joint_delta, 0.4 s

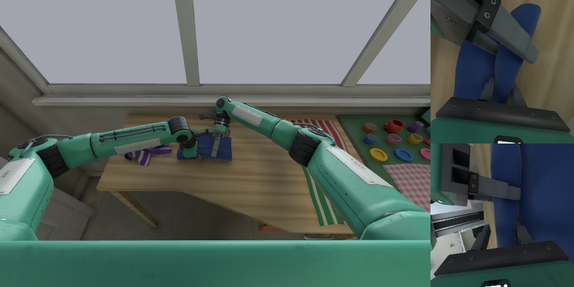R joints 62 7 -77 51 108 -105 -38, 553 5 782, -74 24 -62, 64 -1 -77, 55. L joints 61 34 -85 102 60 -66 -22, 564 69 762, 17 -26 -95, -98 -1 -18, 34. Torso joints 611. Base. Head 0 52. Camera 131 1 1395, 61 0 -79, 0 -100 0

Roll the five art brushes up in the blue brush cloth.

R509526500559463545507513 L500499500499501500500488 B500500500
